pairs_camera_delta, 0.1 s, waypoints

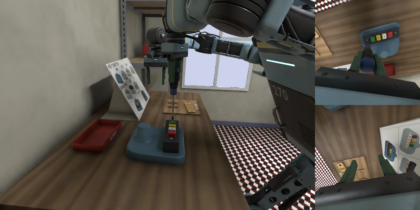R -7 -111 917, -1 95 31, -100 -4 8, 58. L 61 -97 690, -1 95 32, -55 26 -79, 29. Base. Camera 364, 2 -95 -31

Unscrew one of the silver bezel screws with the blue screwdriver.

R: position x=+0 y=+1 z=-1 rotation rx=-0.2 ry=+0.0 rz=+0.3 | L: position x=+1 y=+1 z=+1 rotation rx=-0.5 ry=+27.5 rz=+9.2 grip=-29 | base forward=+0 left=+0 turn_left=+0.0
